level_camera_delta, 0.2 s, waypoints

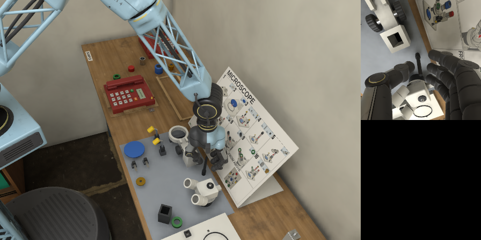R 133 841 614, 10 100 0, 99 -10 -3, 25, tips 0 -25 176, 30 23 178, 0 23 178, -30 23 178. Base. Camera 933, 4 72 69, 100 -5 0

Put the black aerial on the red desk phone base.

R500516500500500500501t500500500i500500500m500500500r500500500 B500500500
